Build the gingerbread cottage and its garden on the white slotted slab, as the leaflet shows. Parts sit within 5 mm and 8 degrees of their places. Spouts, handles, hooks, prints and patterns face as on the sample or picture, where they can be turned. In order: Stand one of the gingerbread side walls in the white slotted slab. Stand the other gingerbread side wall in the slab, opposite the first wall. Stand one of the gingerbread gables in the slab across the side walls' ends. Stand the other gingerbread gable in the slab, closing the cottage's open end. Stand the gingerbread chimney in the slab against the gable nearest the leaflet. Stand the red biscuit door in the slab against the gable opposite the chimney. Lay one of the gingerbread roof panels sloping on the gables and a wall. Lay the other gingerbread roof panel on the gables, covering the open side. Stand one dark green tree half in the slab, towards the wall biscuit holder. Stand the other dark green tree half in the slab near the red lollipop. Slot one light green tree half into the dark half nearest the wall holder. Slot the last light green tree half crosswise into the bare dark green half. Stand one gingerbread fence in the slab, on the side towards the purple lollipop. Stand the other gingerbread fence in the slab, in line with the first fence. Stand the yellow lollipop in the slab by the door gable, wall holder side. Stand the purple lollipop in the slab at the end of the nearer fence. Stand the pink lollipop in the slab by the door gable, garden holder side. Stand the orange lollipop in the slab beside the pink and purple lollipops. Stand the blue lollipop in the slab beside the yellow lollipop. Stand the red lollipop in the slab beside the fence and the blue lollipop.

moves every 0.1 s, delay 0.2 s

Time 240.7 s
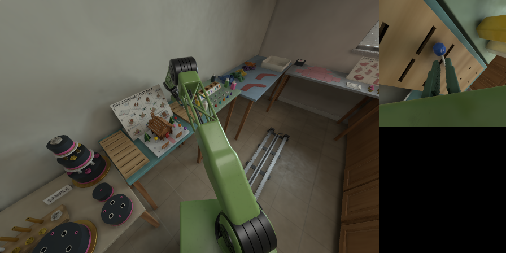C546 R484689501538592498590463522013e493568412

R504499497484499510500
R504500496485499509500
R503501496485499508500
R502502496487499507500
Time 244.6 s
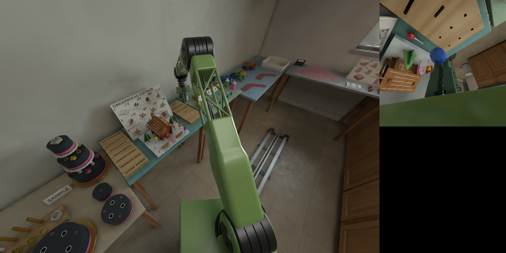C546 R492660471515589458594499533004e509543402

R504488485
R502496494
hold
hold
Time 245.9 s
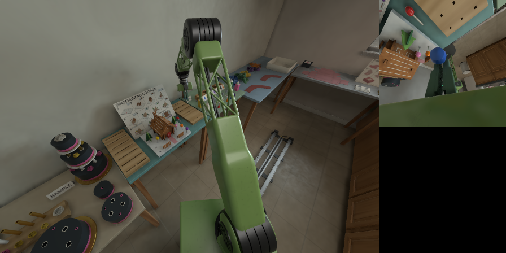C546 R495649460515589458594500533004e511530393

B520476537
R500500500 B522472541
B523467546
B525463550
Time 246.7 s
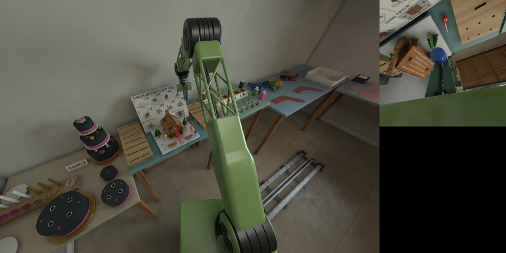C546 R495649459516589457594499533004e511530393

B524442564
B522438566
B520435568
B516433569
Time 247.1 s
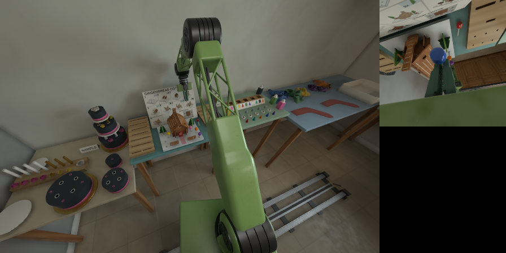C546 R495649459516589457594499533004e511530393

B513431569
B510430570
B506429570
B502430569
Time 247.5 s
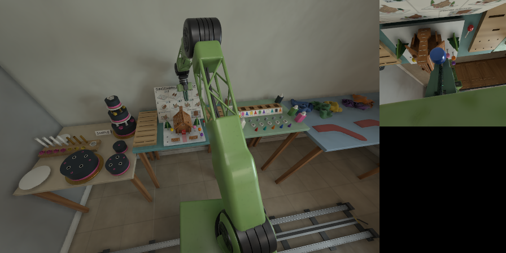C546 R495649459516589458594499533004e511530393

B499432568
B495434567
B492436566
B490439564
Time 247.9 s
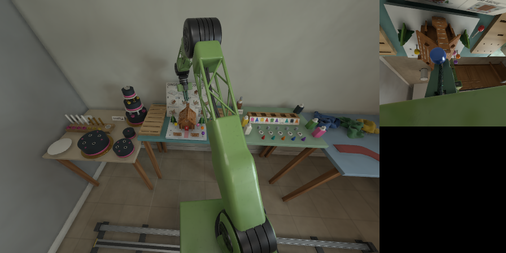C546 R495649459516589457594499533004e511530393

B487443561
B485448558
B484452555
B484456551
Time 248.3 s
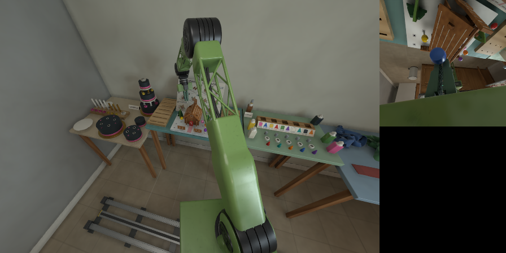C546 R495649459516589458594499533004e511530393

B484461548
B483466544
B484470540
B486474535
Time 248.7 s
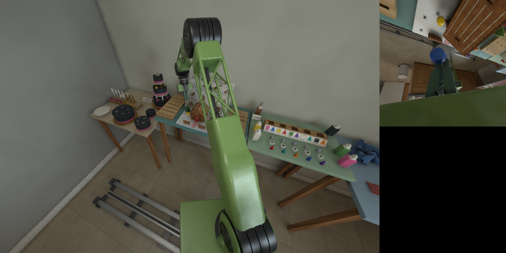C546 R495649459516589457594499533004e511530393

B487479530
B489483525
B492486521
B493490515
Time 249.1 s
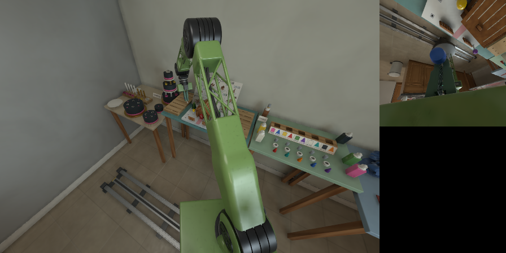C546 R495649459516589457594499533004e512530394

B495494510
B498497505
hold
hold
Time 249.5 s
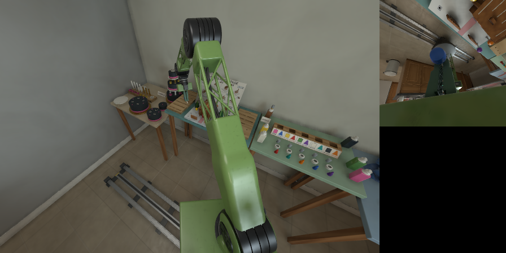C546 R495649459516589458594499533004e511529393

R504499502502501499500
R507499505504501499500
R509501507508502497500
R510505508512504495500
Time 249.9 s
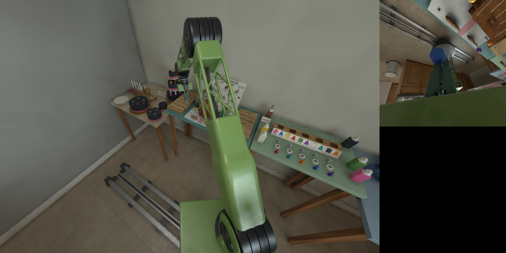C546 R497649460516590460595498532004e512529393

R509508508515505495500
R507510508517506495500
R505512507518506494500
R503513506518506494500
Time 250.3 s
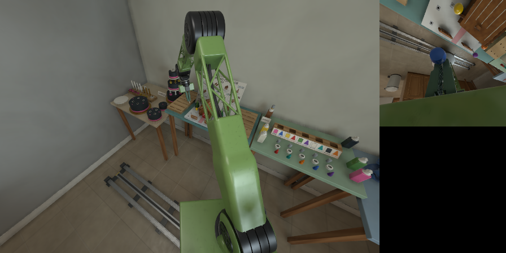C546 R501652464520595477596485523004e513524388

R502514505517506495500
R501514505517506496500
R500515505518507497500
R501515506518507498500
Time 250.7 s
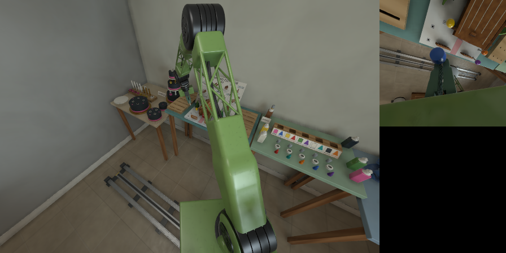C546 R502658466526597497596474511004e511521385

R501517507517508498500
R500518508517509499500
R500519509516509499500
R502518510515510500500
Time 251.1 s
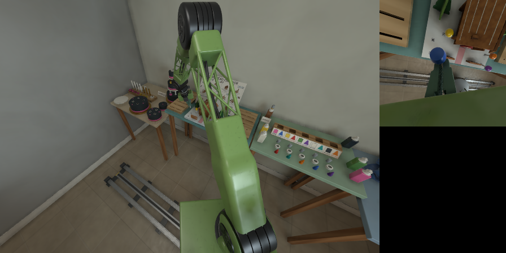C546 R502665469530593519595471493004e508520383

R503517513515510500500
R505516515514511500500
R506514517515511499500
R506513517515510499500
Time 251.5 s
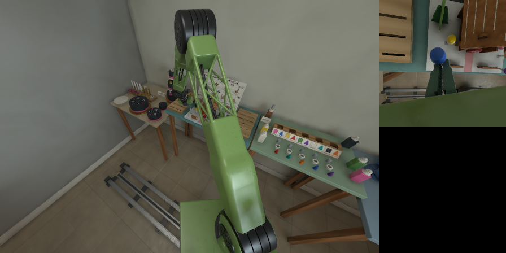C546 R503672474534587534593474473004e504524386

R505512514516509499500
R505511512516508500500
R504511510517506501500
R503509509517504501500
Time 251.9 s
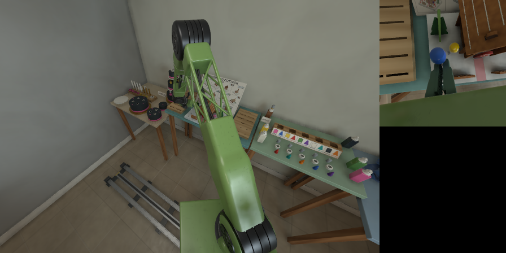C546 R506679481541577549587483453004e500532392

R500510507516503502500
R499513505513502503500
R500513503508501502500
R501514501
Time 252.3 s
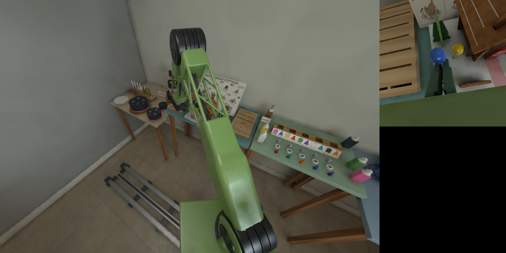C546 R506683484542565563584497446004e498539396

R500512500501500500500
hold
hold
hold
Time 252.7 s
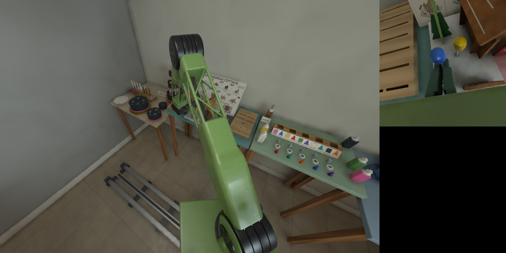C546 R506688484542563565584499446004e496543398

hold
R500501499498500501500
R499502498497500502500
R499502499498500502500
R499503500
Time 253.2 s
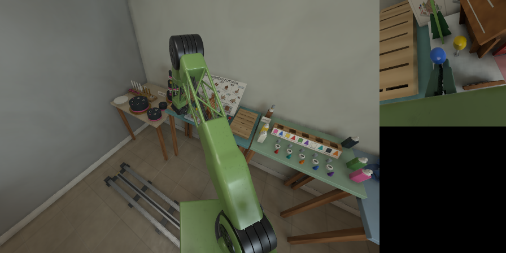C546 R506688484541565564584499446004e497542398

R500506500
R500508499
R500509499499500500500
R500508500498500501500
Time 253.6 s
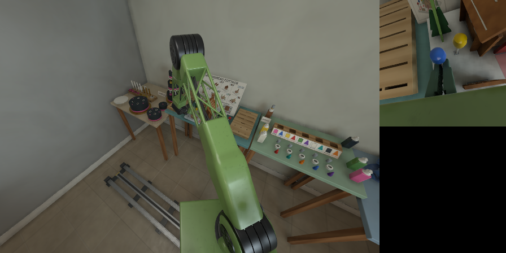C546 R506690484540566563584500446004e497543399

R500506500495500503500
R500502500494500504500
R500501500496500503500
hold
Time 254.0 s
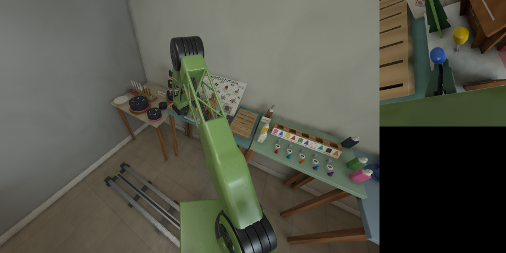C546 R506693484539570560584499446005e498544400

hold
R500500500499500500510
hold
hold
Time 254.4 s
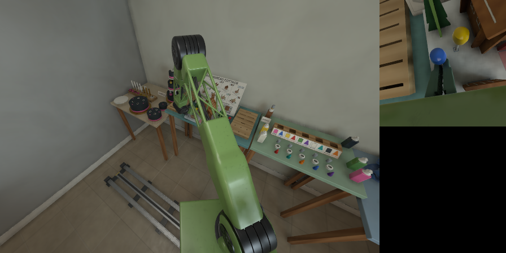C546 R506693484538572558584499446006e499543399

hold
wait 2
R499499499
R497497496
R495494492
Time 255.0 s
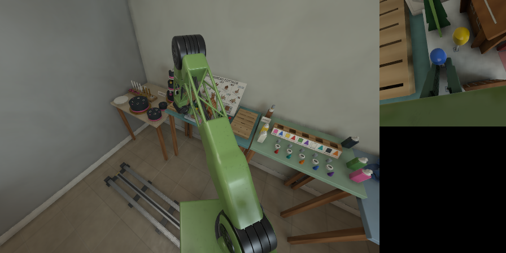C546 R506693483538572558584499446016e499543399

R493491490
R493490489
R494489489500500500497
R500488490500500500497
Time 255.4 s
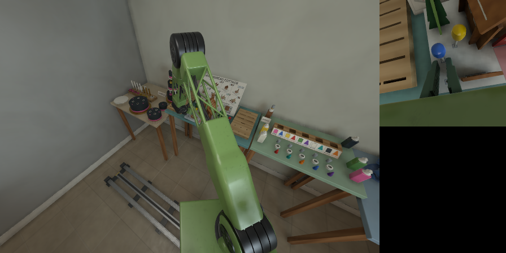C546 R503690480537572558584499446016e497539396

R507485490498501501500
R516478485494503502500
R523473479491505502500
R526474476488506503500
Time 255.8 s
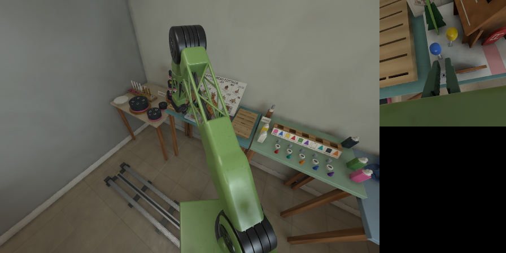C546 R505684475537574556584499446013e498535393

R527478475487506504500
R530481474487506505500
R533484473486506506500
R535488472486506507500
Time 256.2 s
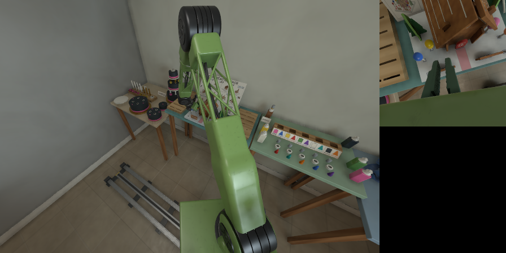C546 R518672464537585537579493439013e511519384

R537492472486505507500
R540494472485504508500
R543498474485504510500
R545502477485504511500
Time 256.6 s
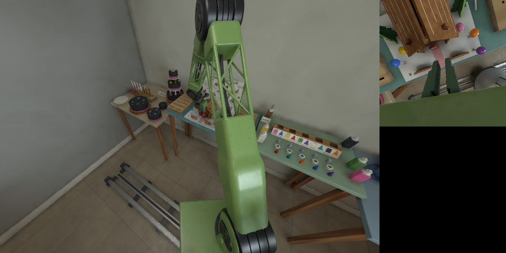C546 R531668453531593519575488435013e522513380

R546506481486503511500
R546510488486502512500
R545513495487502514500
R542516503487502514500
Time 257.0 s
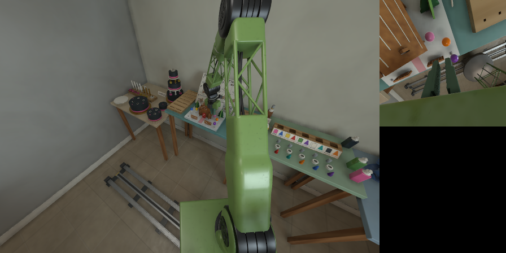C546 R553670444513599495574487434013e546512382

R539518509488501514500
R535518514489500515500
R533519517490500516500
R530519519491500515500
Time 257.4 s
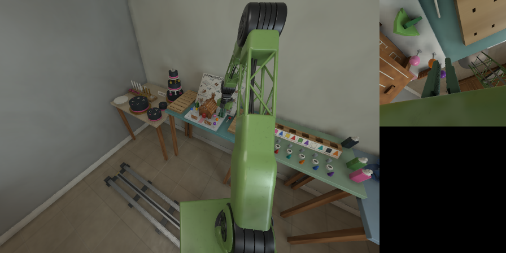C546 R568676446495598479575490435013e561520389

R527519520492500513500
R523517519494500510500
R517515516497500506500
R511512510
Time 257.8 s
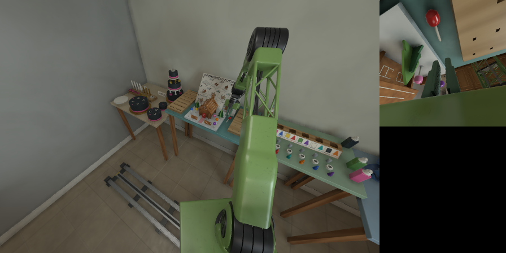C546 R582685455473590466577499436013e581541402

R504511504
R501510501500500500500
R500506500
R500502500
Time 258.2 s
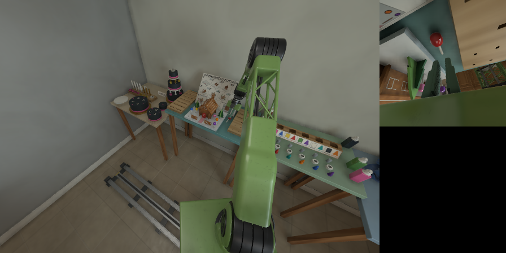C546 R585690458471589465577500436013e584547406

hold
hold
R500506500500501500500
R499512500
R500516500
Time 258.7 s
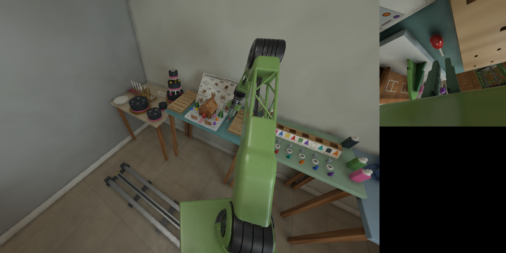C546 R585691458471589465577500436013e584548406

R500517500
R500514500
R500510500
R500504500
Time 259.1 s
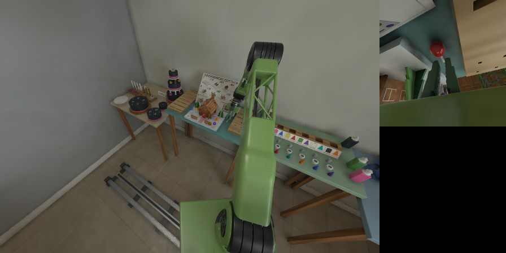C546 R585698458471589465576500435013e585552409

hold
R500500500500500500487
hold
hold
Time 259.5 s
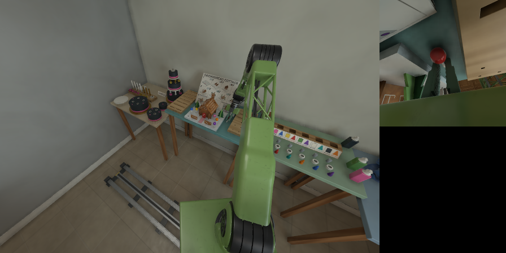C546 R585699458471589465576500435013e585553409

hold
hold
hold
hold
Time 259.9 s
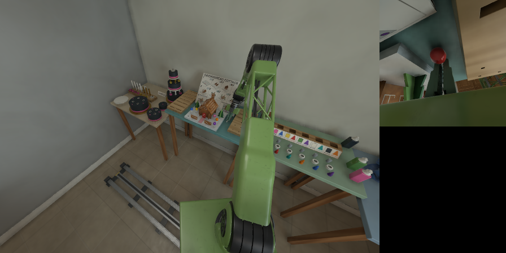C546 R585699458471589465576500435004e585553409

hold
R500494500
R499487500
R497475499500502498500
R494467497501504495500
R489464494501507491500
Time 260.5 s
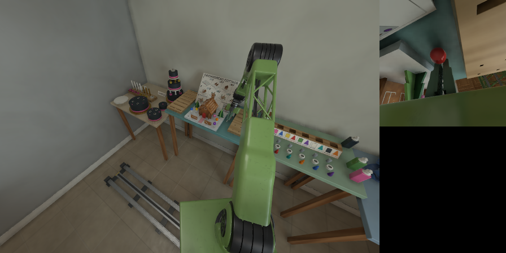C546 R584696458471589466576499435004e584549407

R484468492501510489500
R480473491501512487500
R477475490502512486500
R474478490502512485500
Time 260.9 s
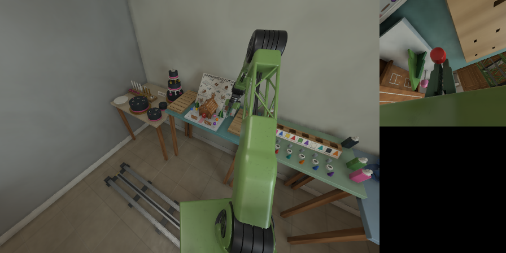C546 R580683456478593469569492428004e578537400

R472480489501512485500
R470482489501512485500
R469484490502512486500
R468487492502512486500
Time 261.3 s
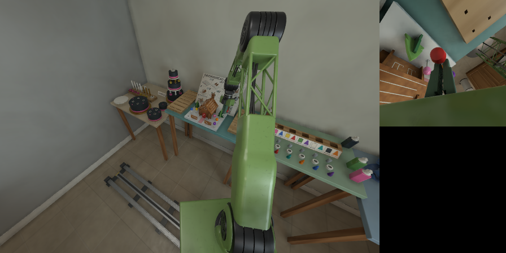C546 R568672451496597475549480415004e560522391

R468488493502512485500
R466490495502512485500
R466491497502512485500
R465494500502513485500
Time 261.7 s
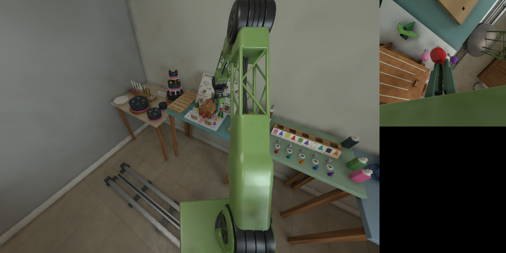C546 R554666447513597477528475407004e544517387

R465496503502513485500
R465499506502512485500
R466502508502512486500
R467505510502512486500
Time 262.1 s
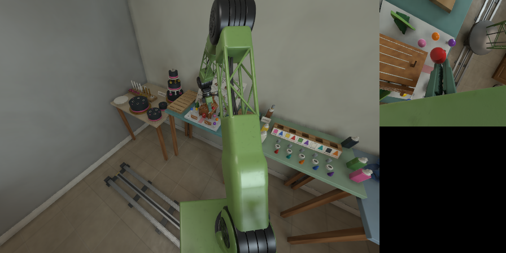C546 R539664448530593476504474403004e528519388

R468507512502512485500
R469511514502512485500
R470514515502511485500
R473515516502511485500
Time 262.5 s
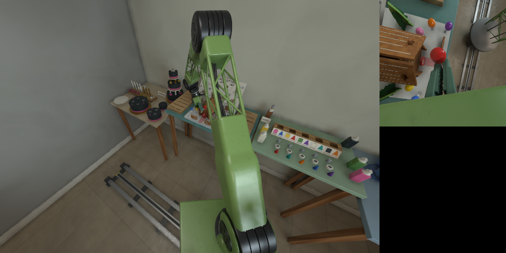C546 R526665451543586473484478404004e517526392

R474517517502512485500
R475519517502512485500
R476520517502511485500
R476521517502510486500
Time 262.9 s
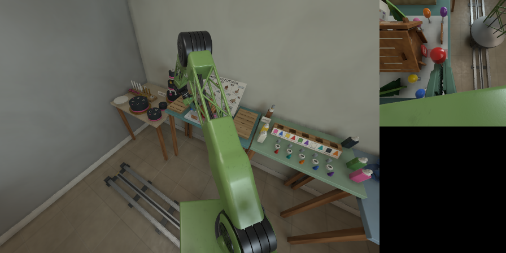C546 R512673459557575466461488409004e501548403

R478522517502508489500
R483521514501505493500
R488517510500502497500
R494514505
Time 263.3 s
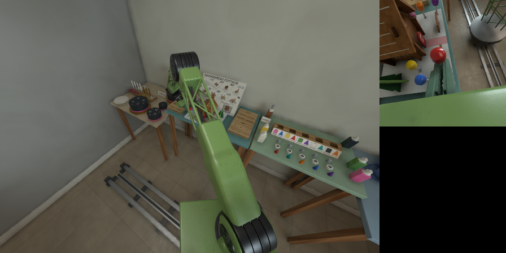C546 R503681466564565460448498415004e493563409

R498512502500500500500
R500507500
hold
hold
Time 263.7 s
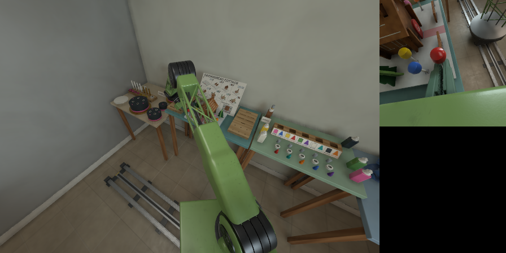C546 R500688468565563458446500416004e490573413

hold
R500502500
R500504500
R500507501
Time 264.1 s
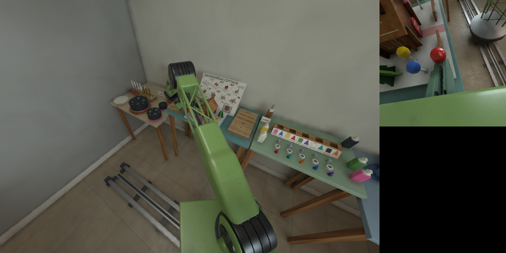C546 R500688469565563458446500416004e490573413

R500508501
R500508500501500501500
R500507500502500502500
R500505500503500505500
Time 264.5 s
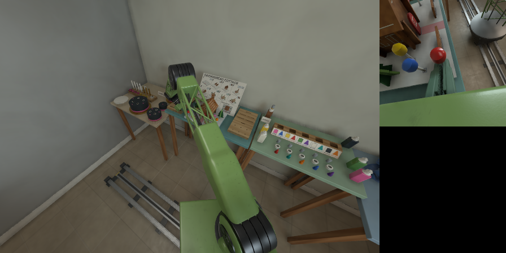C546 R500691469565564459446500416004e490575413

R500503500504500506500
R500501500503500505500
R500501500
hold
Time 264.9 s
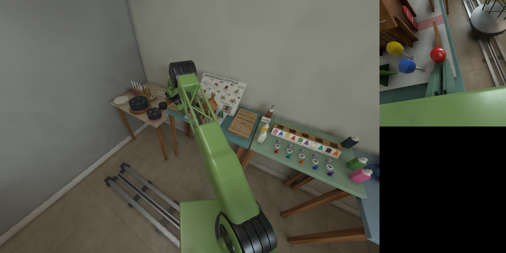C546 R500693469560570462446500416005e492571413

hold
R500501500500500500510
hold
hold
hold
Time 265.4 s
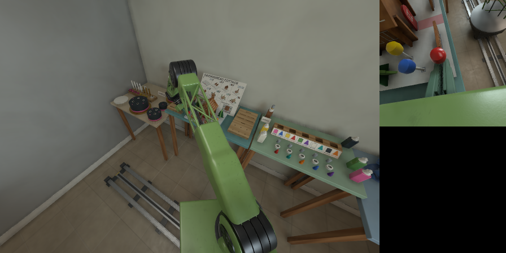C546 R500693469560570462446500416008e492571413

hold
hold
R498498501
R494495503
R489491507
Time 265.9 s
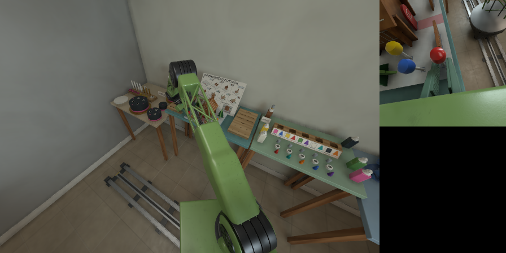C546 R500693469560570462446500416016e492571413

R485487510
R487485510500498501500
R491484507499495503500
R498483504499490506500
